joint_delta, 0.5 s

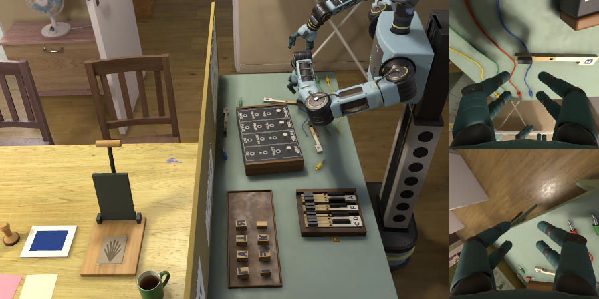R joints 65 104 -76 136 64 -61 -112, 400 -399 130, 44 -11 -89, -78 44 -44, 42, tips 19 -29 131, 19 29 131, -19 29 131, -19 -29 131. L joints 69 12 -83 98 75 -72 -101, 378 -127 91, -4 -41 -91, 100 -8 -1, 42, tips 19 29 130, 19 -29 131, -19 -29 131, -19 29 131. Torso joints 680. Base. Camera 464 1571 1264, 12 -73 -67, -99 -12 -4

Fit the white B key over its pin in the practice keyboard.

R500501500501500499501501i500501500m500500500r500500500 L477482486474475535491501t500500500i500500500m500500500r500499500 B500500500
